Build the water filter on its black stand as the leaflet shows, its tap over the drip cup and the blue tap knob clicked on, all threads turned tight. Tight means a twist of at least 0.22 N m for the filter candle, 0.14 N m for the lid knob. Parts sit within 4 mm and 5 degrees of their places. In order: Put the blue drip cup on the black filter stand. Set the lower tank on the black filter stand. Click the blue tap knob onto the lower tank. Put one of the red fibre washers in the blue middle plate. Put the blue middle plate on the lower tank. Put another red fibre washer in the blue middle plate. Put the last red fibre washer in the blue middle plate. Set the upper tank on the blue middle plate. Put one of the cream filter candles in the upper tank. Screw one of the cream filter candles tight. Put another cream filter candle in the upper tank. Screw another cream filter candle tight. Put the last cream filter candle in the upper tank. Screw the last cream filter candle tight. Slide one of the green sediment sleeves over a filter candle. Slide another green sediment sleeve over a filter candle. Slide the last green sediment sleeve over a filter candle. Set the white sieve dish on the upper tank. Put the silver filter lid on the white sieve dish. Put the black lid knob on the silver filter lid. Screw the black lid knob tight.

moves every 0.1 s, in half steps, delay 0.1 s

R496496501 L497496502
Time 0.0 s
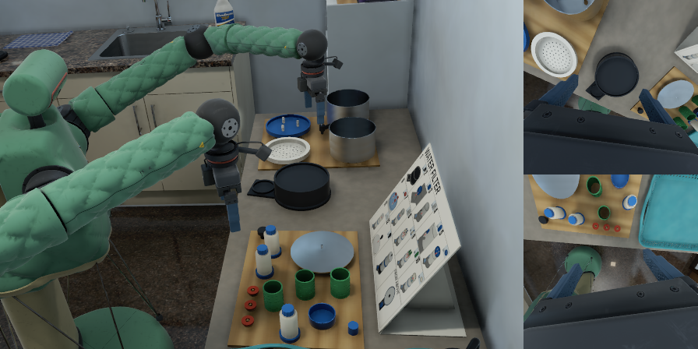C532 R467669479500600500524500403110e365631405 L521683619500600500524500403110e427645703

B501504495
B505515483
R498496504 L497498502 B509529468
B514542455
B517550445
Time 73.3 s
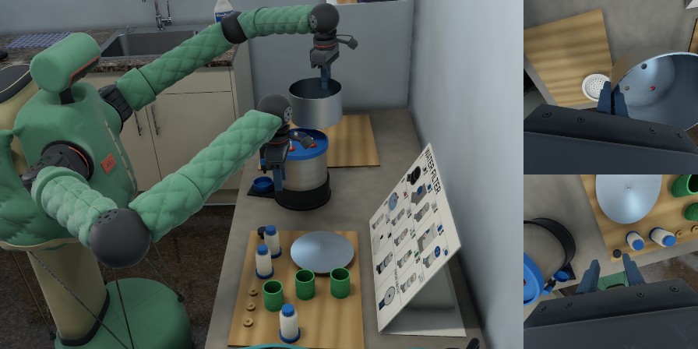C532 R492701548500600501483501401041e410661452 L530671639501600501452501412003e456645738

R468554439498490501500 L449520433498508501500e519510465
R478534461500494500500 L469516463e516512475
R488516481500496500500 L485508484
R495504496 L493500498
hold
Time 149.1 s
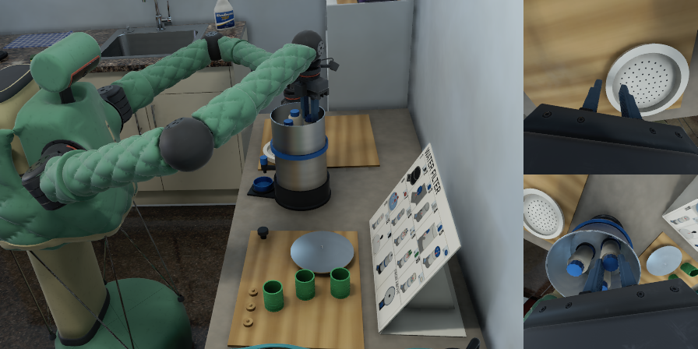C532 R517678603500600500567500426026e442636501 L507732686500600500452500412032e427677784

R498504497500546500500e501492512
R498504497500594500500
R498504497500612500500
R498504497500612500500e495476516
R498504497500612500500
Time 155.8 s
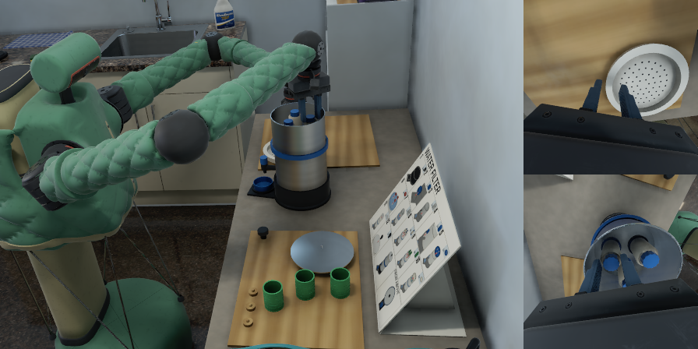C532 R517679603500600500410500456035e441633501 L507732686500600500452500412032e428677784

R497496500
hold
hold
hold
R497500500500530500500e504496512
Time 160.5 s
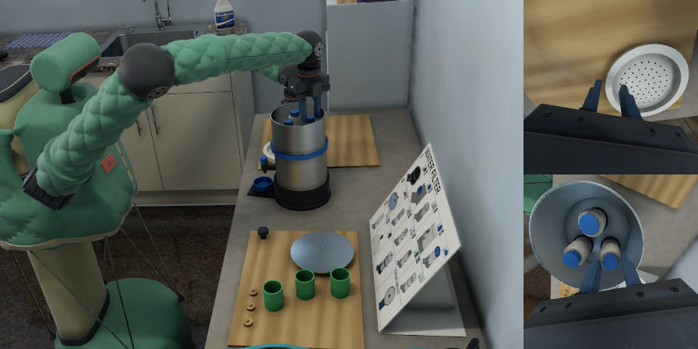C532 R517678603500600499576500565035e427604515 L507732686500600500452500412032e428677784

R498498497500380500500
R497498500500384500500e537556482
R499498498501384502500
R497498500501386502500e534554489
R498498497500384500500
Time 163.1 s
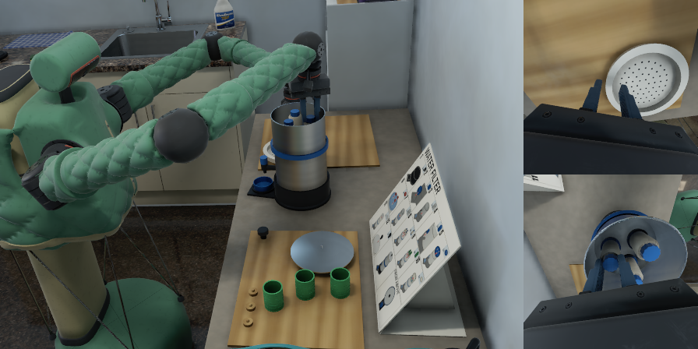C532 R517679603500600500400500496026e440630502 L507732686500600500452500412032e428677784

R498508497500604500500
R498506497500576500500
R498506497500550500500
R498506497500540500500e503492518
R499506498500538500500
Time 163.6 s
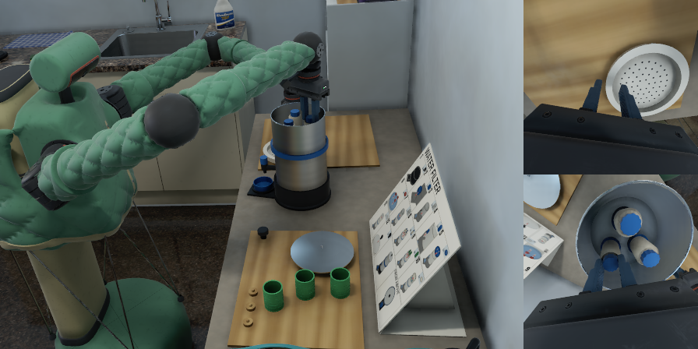C532 R517679603500600501431500572026e436622504 L507732686500600500452500412032e428677784

R499506498500538500500
R498506497500544500500
R498506497500572500500
R499506498500602500500e495470529
R499506498500616500500
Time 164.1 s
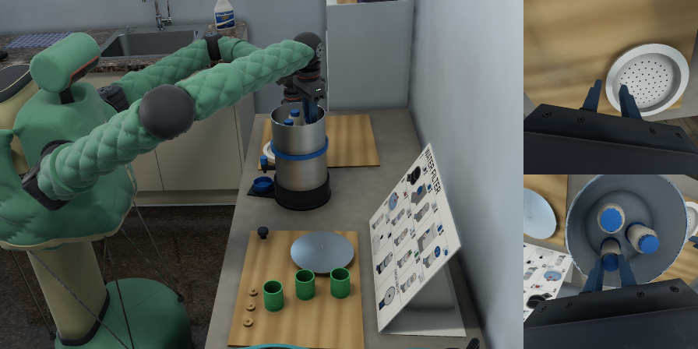C532 R517679603501600501476500597026e433615507 L507732686500600500452500412032e428677784

R498506497498620501500e490462540
R498506497498618501500
R498506497498618501500e489464546
R498506497500616500500
R498506497498618501500e487460555
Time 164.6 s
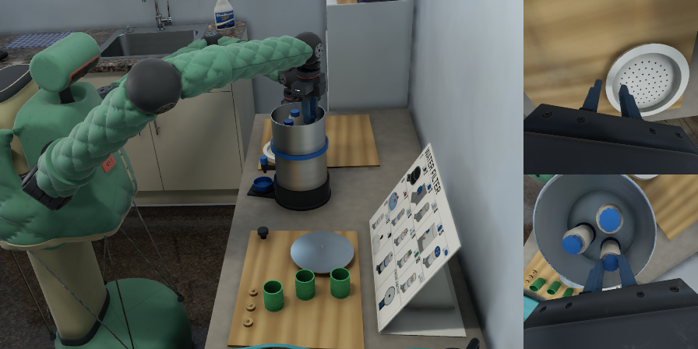C532 R517679603501600500576499565026e426603515 L507732686500600500452500412032e428677784

R498506497498620501500
R498506497498618501500
R498504497498618501500
R498500497498612501500e485466569
R498500497498570501500
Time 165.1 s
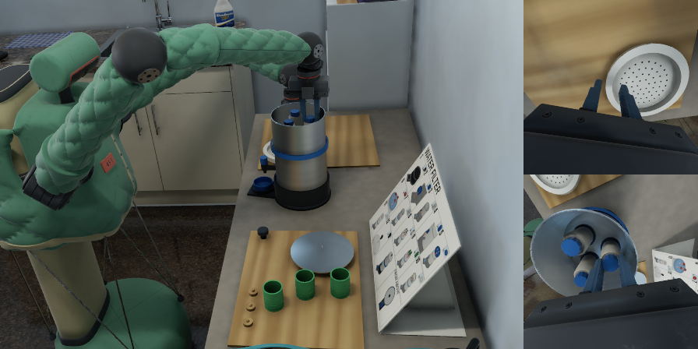C532 R517679603500600500596500472026e420592526 L507732686500600500452500412032e428677784

R498500497500526500500
hold
hold
R496498498
hold
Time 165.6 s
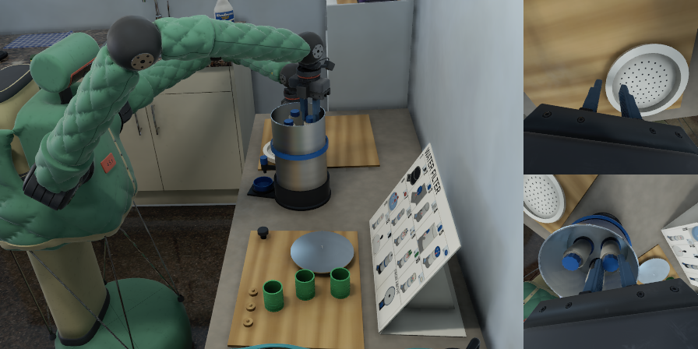C532 R517680603500600500583500444026e417588532 L507732686500600500452500412032e428677784

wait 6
R496498498500500500510
R498498497500500500509
R498498497500492500500
R498496497500452500500
R498492497500408500500
R498490497500388500500
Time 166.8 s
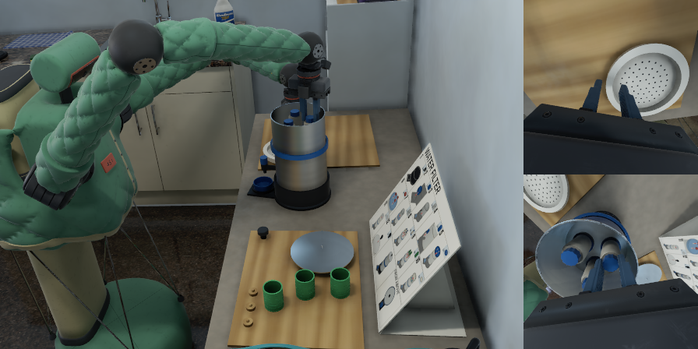C532 R517679603500600500594500466027e418590529 L507732686500600500452500412032e428677784

R498492497502384499500
R497498500502384499500e543558465
R497498500500386500500
R497498500500384500500
R498498497500382500500e541560474
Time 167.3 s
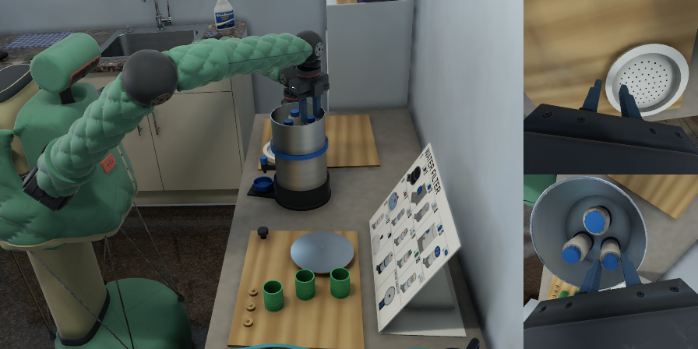C532 R517678603500600500574500567035e426603516 L507732686500600500452500412032e428677784

R498498497500384500500
R496496498500386500500
R497498500500384500500e536554488
R497498500500386500500
R496498498500382500500
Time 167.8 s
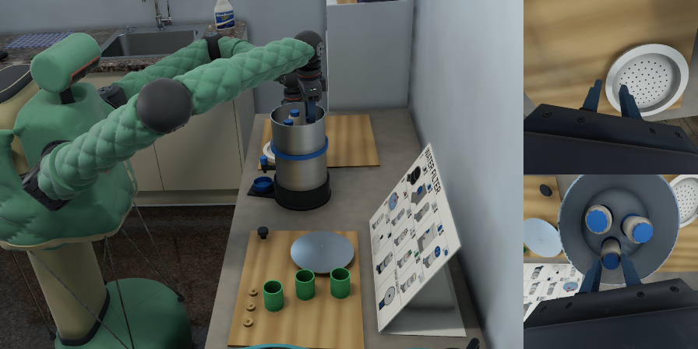C532 R517678603500600500464500593035e434618506 L507732686500600500452500412032e428677784

R498498497500386500500e531550494
R499498498500386500500
R497498500500384500500e529548498
R496498498501382502500
R498498497500386500500e526544501
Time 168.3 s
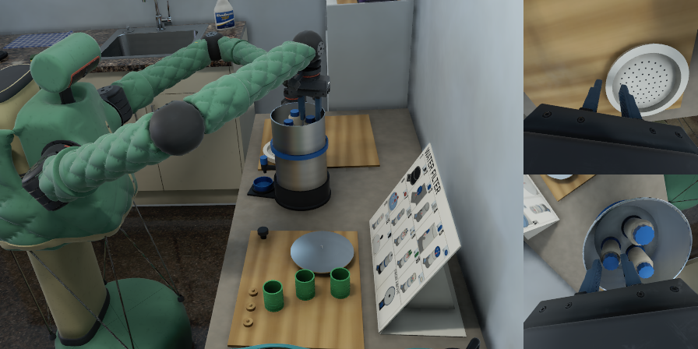C532 R517678603500600500401500513035e439629502 L507732686500600500452500412032e428677784

R498502497500384500500
R497502500500388500500e524542505
R497502500500392500500
R497498500500392500500
R498498497500426500500e518528507
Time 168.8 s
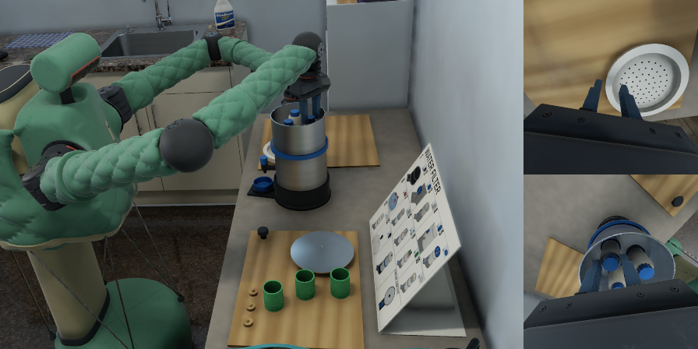C532 R517679603500600500431500427035e442637501 L507732686500600500452500412032e428677784

R498500497500468500482
hold
hold
hold
R499498498500504500500
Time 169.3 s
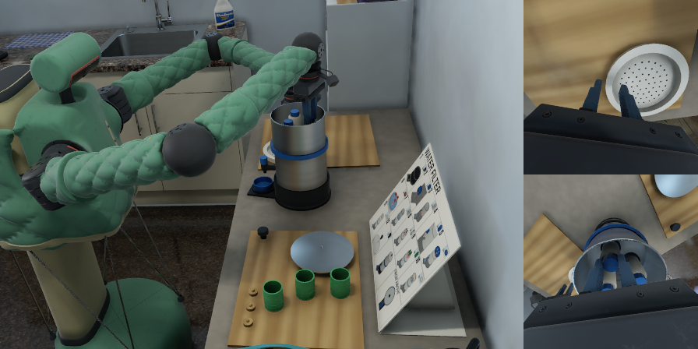C532 R517680603500600500451500413026e444639500 L507732686500600500452500412032e427677784

R499500498500538500500
R498502497500582500500e500488513
R499504498500606500500
R499504498500612500500e496478515
R499504498500612500500
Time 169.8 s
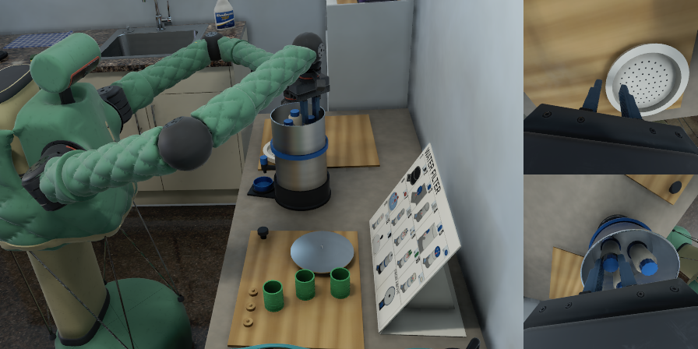C532 R517680603500600500409500458026e442636501 L507732686500600500452500412032e428677784

R499504498500612500500e496474518
R499504498500612500500
R499504498500612500500
R499504498500612500500e494472522
R499504498500612500500
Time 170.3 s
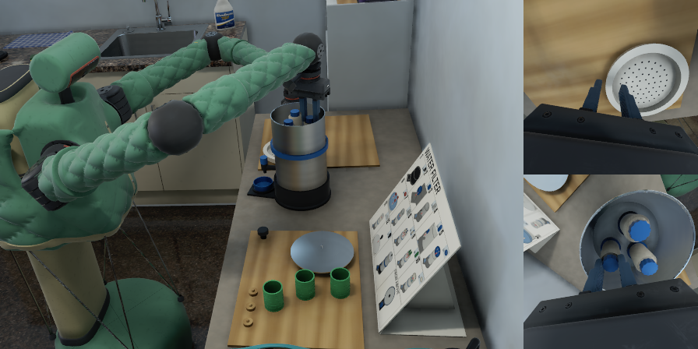C532 R517680603500600501424499566026e437624504 L507732686500600500452500412032e428677784

R499504498498614501500e492466529
R499504498498618501500
R499504498500616500500
R499504498500618500500e491464534
R499506498498618501500
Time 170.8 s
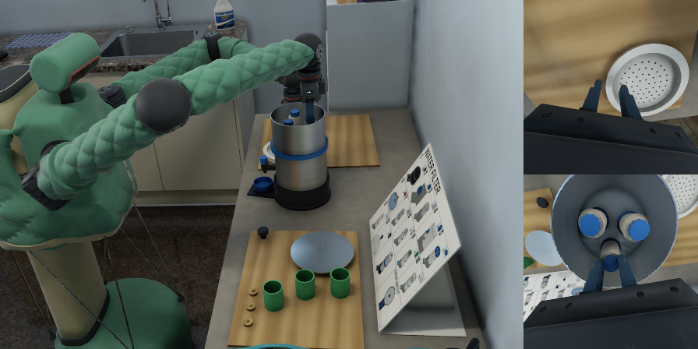C532 R517680603500600501512499599026e433616507 L507732686500600500452500412032e428677784

R499510498498616501500
R499514498497618500500e489464546
R499520498497620500500e489460551
R499522498498616501500e490464553
R498522497500620500500e488466557
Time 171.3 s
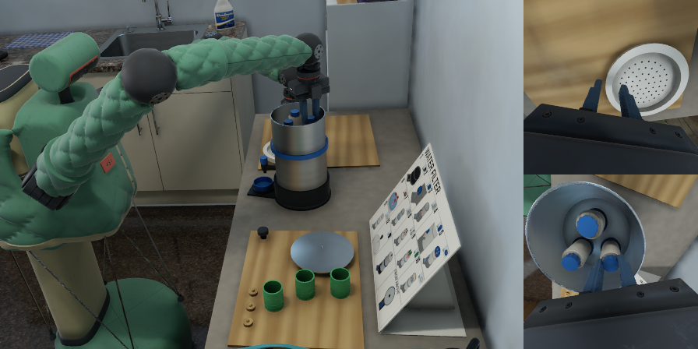C532 R517680603501600500594499534026e426602516 L507732686501600500452500412032e428677784

R498522497500600500500e491474552
R498522497498556501500
hold
hold
R498522497500514500500
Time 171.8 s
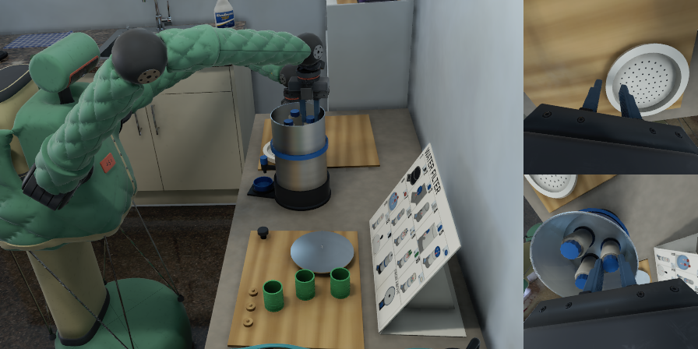C532 R517680603500600500597500477026e421594525 L507732686500600500452500412032e428677784

R498522497501528502500
R498522497501522502500
hold
hold
R498522497498514501500
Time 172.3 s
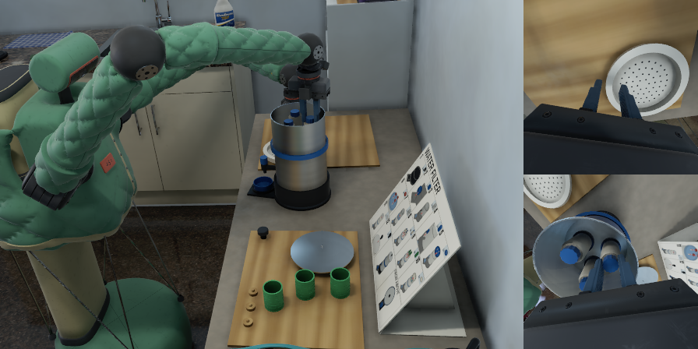C532 R517680603500600500593500463026e420593526 L507732686500600500452500412032e428677784

R498522497498528501500
R498522497498522501500
hold
hold
R498522497498506501500
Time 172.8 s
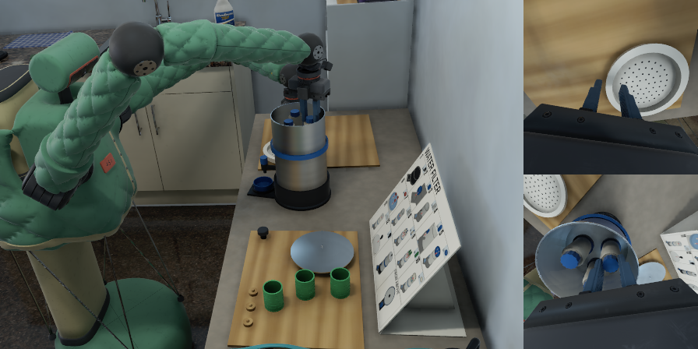C532 R517680603500600500587500451026e419591528 L507732686500600500452500412032e428677784

R498522497498510501500
hold
hold
R498510497
R498500497498500501513
R498498497
